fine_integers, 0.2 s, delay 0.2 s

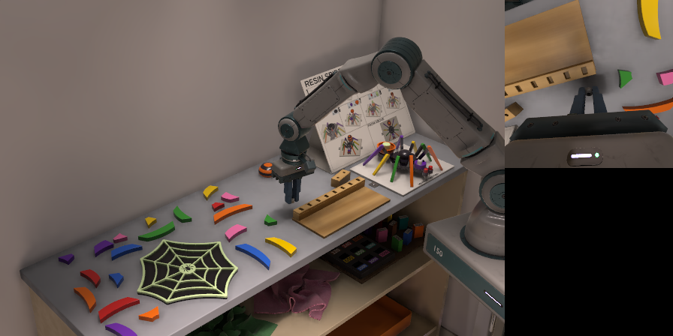R 388 -436 51, 1 0 -100, 99 11 1, 13. Base. Camera 1200 1038 1108, -37 -79 -50, -91 42 0
38808,-43633,5145,20915,23381,55,1343,0,0,0

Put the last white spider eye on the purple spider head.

29452,-43945,9117,23647,20676,-7,14,4,0,3
